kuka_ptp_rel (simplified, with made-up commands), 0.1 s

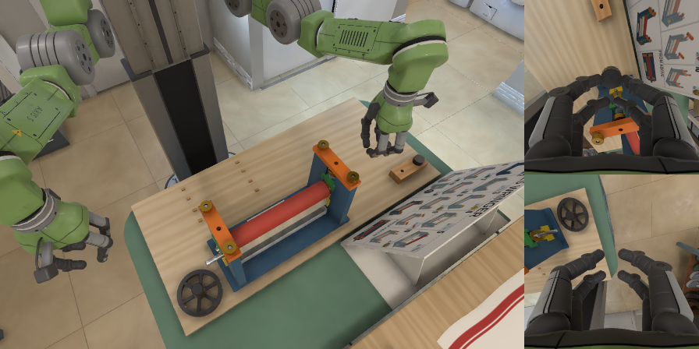R joints 20 0 96 13 125 142 -154, 517 -356 263, 0 1 -100, -19 -98 -1, 19, tips 18 -17 146, 18 17 147, -18 17 146, -18 -17 147. L joints 8 14 67 31 124 144 -85, 589 264 225, 0 0 -100, 93 -36 0, 24, tips 18 19 147, 18 -21 147, -18 -9 144, -18 10 144. Torso joints 833. Base. Camera 851 -181 800, -48 26 -83, 51 86 -3

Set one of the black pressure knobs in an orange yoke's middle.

R: GRIP(19.0)
L: PTP_REL {A1 -2.57, A2 -0.32, A3 1.88, A4 -0.66, A5 -1.68, A6 2.07, A7 0.89}
L: GRIP(8.3)
